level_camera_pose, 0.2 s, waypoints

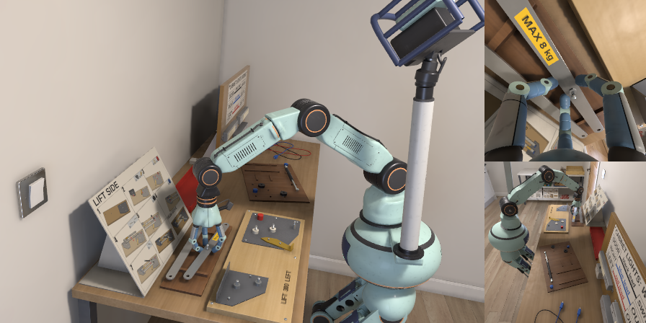R -44 751 1121, 5 100 -1, 20 -2 -98, 29, tips 0 -21 145, 23 13 147, -18 10 145. Base. Camera 784, 3 38 93, 100 -9 0
R489688530505600499520498402029t500500500i500500500m500500500 B500500500

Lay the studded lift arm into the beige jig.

R490683530505600499519498402014t500503499i490493496m505502499
